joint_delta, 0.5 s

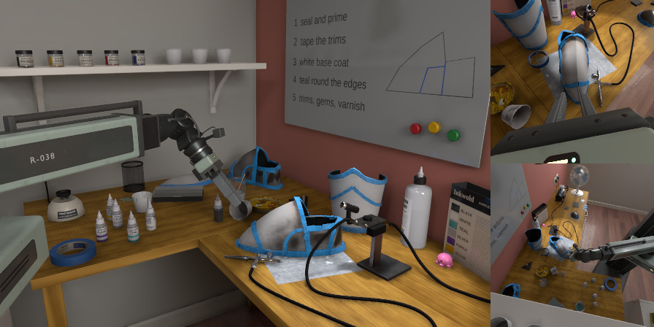R joints 41 38 -36 -77 -120, 416 -514 120, -21 -58 -79, -98 17 14, 28. Torso joints 562. Camera -580 -437 496, 96 -10 -26, -11 -99 -1

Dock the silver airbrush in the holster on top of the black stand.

R605468576464503500
